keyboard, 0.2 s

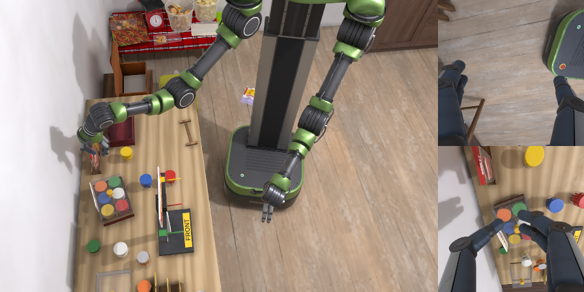R -447 1318 854, 3 100 2, 99 -3 14, 20, tips 0 -19 146, 12 18 147, -12 19 147. L 252 1575 755, 0 100 0, 13 0 99, 126, tips 0 75 145, 12 -74 147, -12 -74 147. Base. Camera 1561, 2 83 56, 100 -3 0

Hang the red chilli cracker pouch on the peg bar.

R> a23 f19 w26
